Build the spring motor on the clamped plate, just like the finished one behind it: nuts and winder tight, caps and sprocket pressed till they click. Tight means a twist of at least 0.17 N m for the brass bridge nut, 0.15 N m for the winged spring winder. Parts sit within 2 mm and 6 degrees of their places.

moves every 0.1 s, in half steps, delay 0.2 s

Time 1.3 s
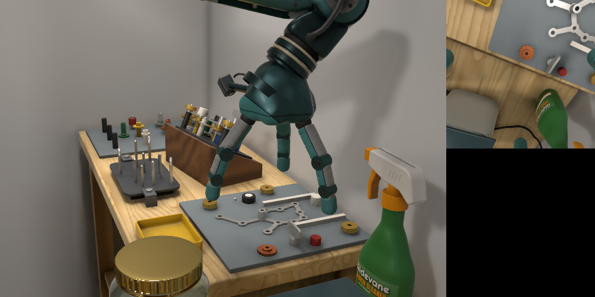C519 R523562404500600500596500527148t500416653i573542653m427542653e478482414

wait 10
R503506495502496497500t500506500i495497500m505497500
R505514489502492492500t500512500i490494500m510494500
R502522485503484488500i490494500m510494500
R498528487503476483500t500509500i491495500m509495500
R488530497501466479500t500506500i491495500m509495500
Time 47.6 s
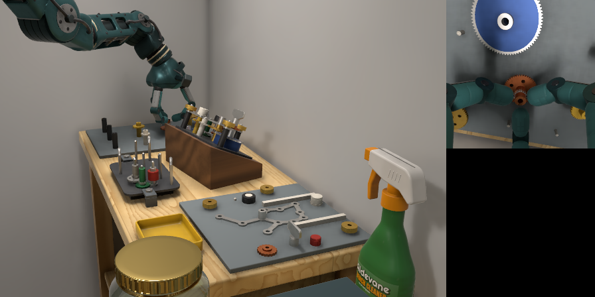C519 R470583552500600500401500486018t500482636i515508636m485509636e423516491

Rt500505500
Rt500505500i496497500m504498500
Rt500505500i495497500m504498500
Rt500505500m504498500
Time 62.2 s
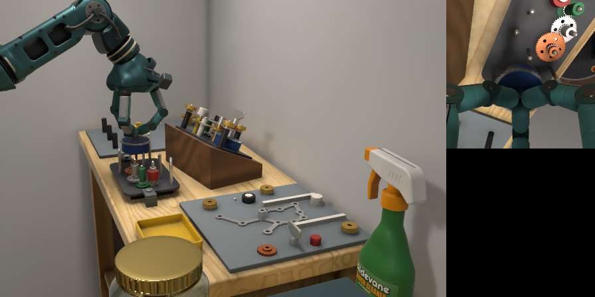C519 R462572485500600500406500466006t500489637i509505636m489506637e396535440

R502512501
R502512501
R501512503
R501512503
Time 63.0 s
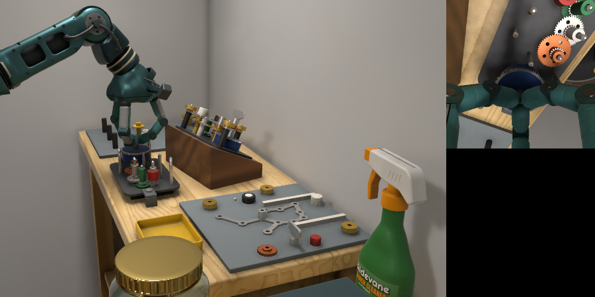C519 R462576485501600500406501466006t500489636i509505636m489506637e395535439

R501510503i493495495m511494491
R502510501
R502510501
R501508503
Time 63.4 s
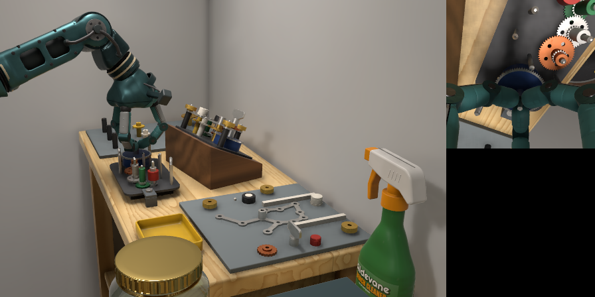C519 R462579485501600500406501466006t500489636i509505636m489506637e394535439

hold
hold
R502500501
hold
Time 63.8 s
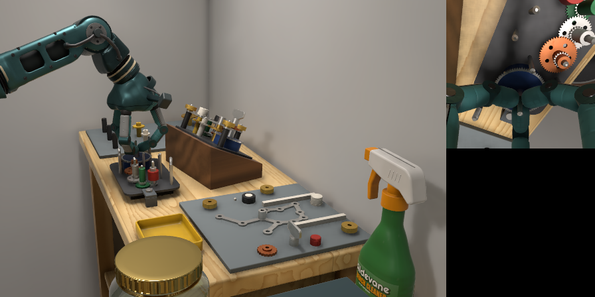C519 R462580485501600500406501466006t500489636i509505636m489506637e394535439

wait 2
Rt500505497i494496496m510495492
Rt500502499i498498498m504498497
Rt500499500i501500500m499500500
hold
Rt500497500i502501500m498501500
Rt500497500i502501500m497502500
Rt500496500i503502500m497502500
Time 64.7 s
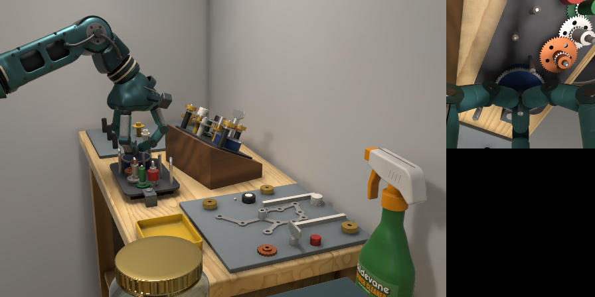C519 R462580486501600500406501466007t500488636i510506637m489506637e394535439

R498500499i503502500
hold
hold
R500498500
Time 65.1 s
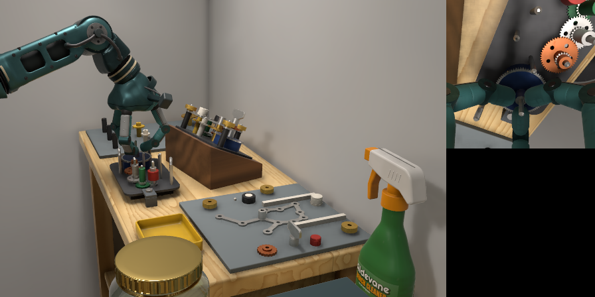C519 R462580486501600500406501466014t500484636i512507637m486508637e394535439

R500480500
R501456503
R504434517
R508424536t500499500i501501500m499500500
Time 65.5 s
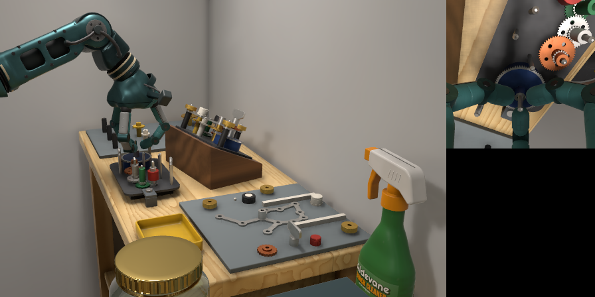C519 R462578486501600500406501466016t500484636i514508637m486508637e394535439

R516436566499496502500t500496500i503502500m497502500
R522458591499494502500
R525474605499492502500
R524478609500494500500
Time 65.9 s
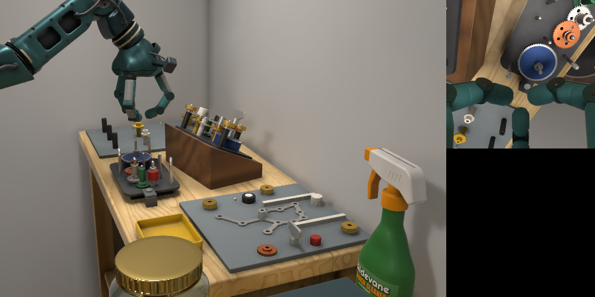C519 R464564495500600500407500464019t500482636i515509637m484509637e402535445

R526480610502494501500
R524480609503494499500
R524480609501492498500
R524480609501494498500
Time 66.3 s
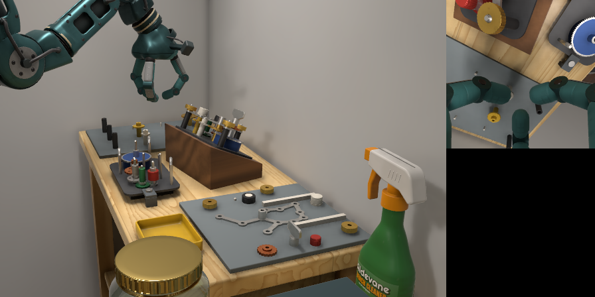C519 R469560517500600500408500460023t500480636i517510637m483510637e415531462

R526480610502494501500
R526480610502494501500
R525480607501494498500
R525480607501494498500
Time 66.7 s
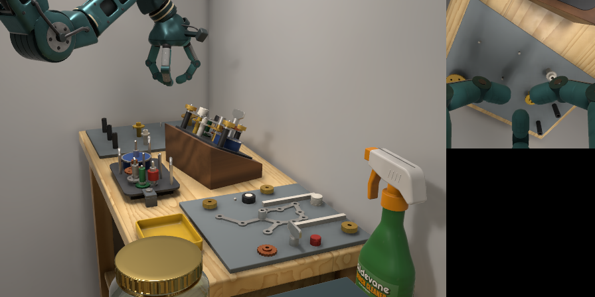C519 R475556540500600500410499456023t500480636i517510637m483510637e424523479

R524482606501492498500
R525488605503492499500
R517508579
R510528544
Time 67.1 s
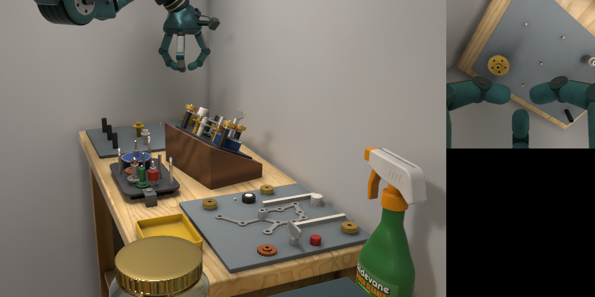C519 R480552562500600499413500451023t500480636i517510637m483510637e431508496

R504530517
hold
hold
hold
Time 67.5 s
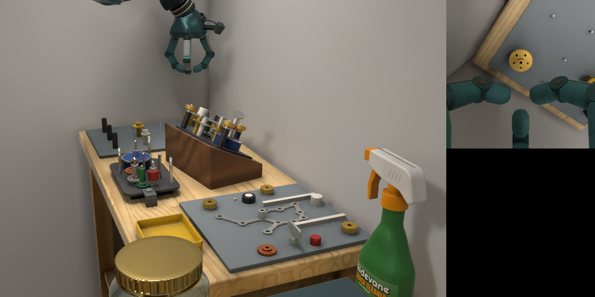C519 R482556571500600500413500450023t500480636i517510637m483510637e434496505

hold
R500508500e500506500
R500524500e500520500
R501540498e502534501
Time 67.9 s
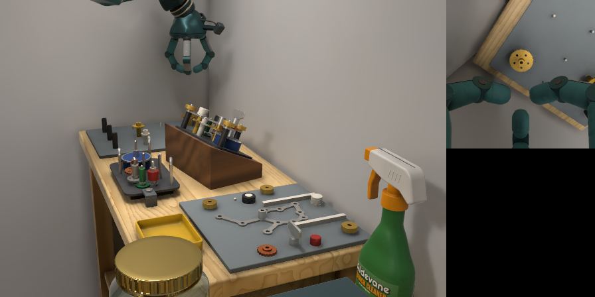C519 R482556571500600501413501450023t500480636i517510637m483510637e434496505

R501552498e502540501
R500546500e502540501
R500542500e500540500
R500538500e500540500
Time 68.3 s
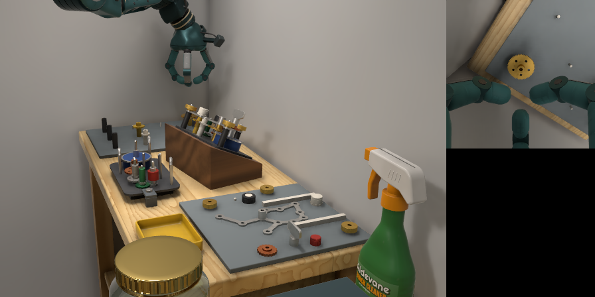C519 R482565571500600500413500450023t500480636i517510637m483510637e434502505

R500538500e500540500
R500534500e500540500
R500522500e500538500
R500510500e500522500
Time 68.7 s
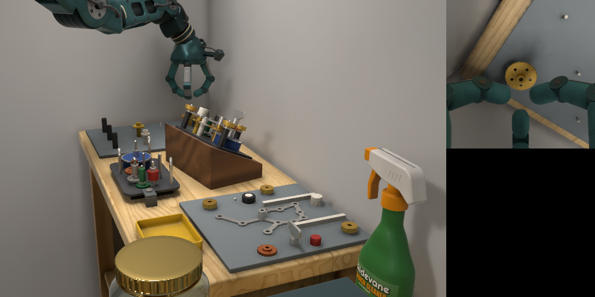C519 R482573571500600501413501450023t500480636i517510637m483510637e434510505

hold
hold
hold
hold
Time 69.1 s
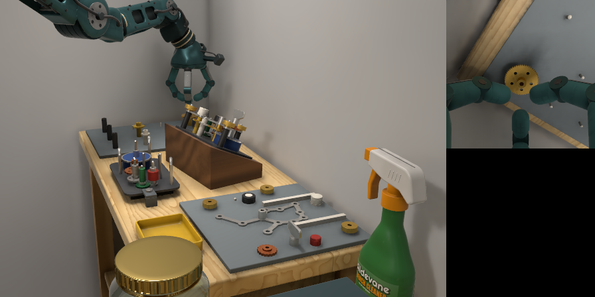C519 R482575571500600501413501450023t500480636i517510637m483510637e434515504

R500518500t500502500i498499499m502499499
R498536499499498502500t500504498i496497497m505497497
R499542497t500502499i498499499m502499499
R501536498t500503498i496498497m504497497
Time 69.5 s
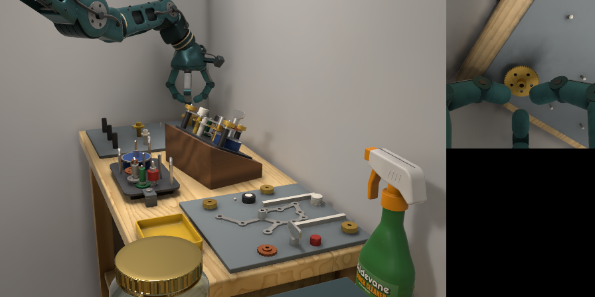C519 R482577571500600500413500450022t500481636i516509636m483510637e434515505

R501522498t500500501i501501501m499501501
R500508500
Ri502501502
Rt500502500i499499501m501499501
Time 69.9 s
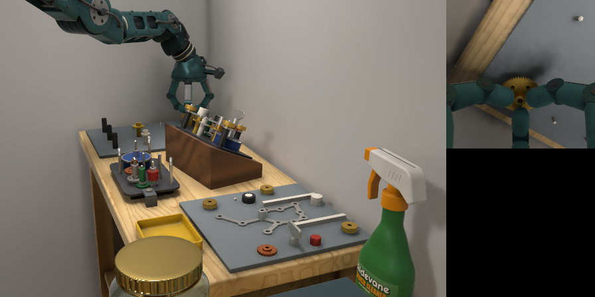C519 R482583571500600500414500449016t500483635i514508635m486508635e435513505

Rt500505501i497498501m504498501
Rt500505500
Rt500504500i496498500m504498500
Rt500505500i496497500m505497500
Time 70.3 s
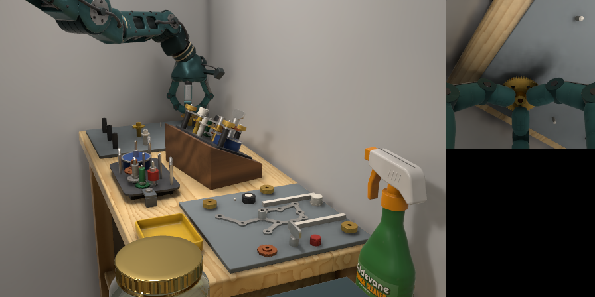C519 R482583571500600500414500449013t500486636i513508636m487508637e435513505

Ri496497500m505497500
Rt500500499i499500499m501499499
Rt500502497i496498496m504498496
Ri495497495m504497495
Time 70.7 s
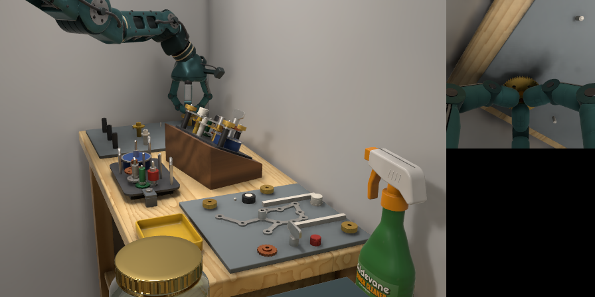C519 R482583571500600500414500449006t500489637i511506638m490506638e435513505

Rt500504498m505497496
Ri494496496m506497496
Ri493496496m506496496
Rt500505497m507496495
Ri492495495m508496495
